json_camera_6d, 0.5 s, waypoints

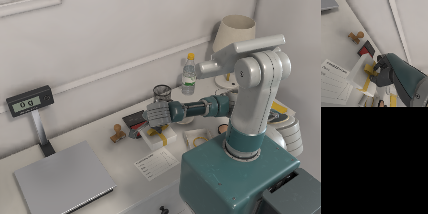R -11 83 1202, 31 57 76, -51 -57 64, 3, tips 15 36 124, 15 62 125, 7 45 62, -10 43 56, -22 42 51. Camera 965, 2 -76 -65
{"arm": {"position": [-0.011, 0.083, 1.202], "rotation": [-0.801, 0.587, -0.118, -0.513, -0.572, 0.640], "gripper": 0.003, "thumb": [0.015, 0.036, 0.124], "index": [0.015, 0.062, 0.125], "middle": [0.007, 0.045, 0.062], "ring": [-0.010, 0.043, 0.056], "little": [-0.022, 0.042, 0.051]}}

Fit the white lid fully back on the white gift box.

{"arm": {"position": [0.155, 0.071, 1.240], "rotation": [-0.903, 0.425, 0.066, -0.248, -0.640, 0.727], "gripper": 0.000, "thumb": [0.016, 0.045, 0.121], "index": [0.017, 0.053, 0.123], "middle": [0.007, 0.045, 0.062], "ring": [-0.010, 0.043, 0.055], "little": [-0.021, 0.042, 0.051]}}
